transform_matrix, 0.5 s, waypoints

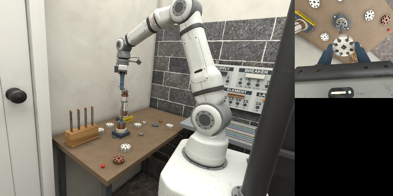R 552 -137 303, 0 2 -100, -58 82 1, 51. Base. Camera 42 585 450, 42 -88 -23, -89 -45 9
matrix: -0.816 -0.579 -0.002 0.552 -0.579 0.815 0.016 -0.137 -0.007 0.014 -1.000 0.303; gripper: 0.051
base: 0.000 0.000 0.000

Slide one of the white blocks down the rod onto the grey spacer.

matrix: -0.821 -0.571 0.000 0.553 -0.571 0.821 0.008 -0.148 -0.005 0.006 -1.000 0.298; gripper: 0.041
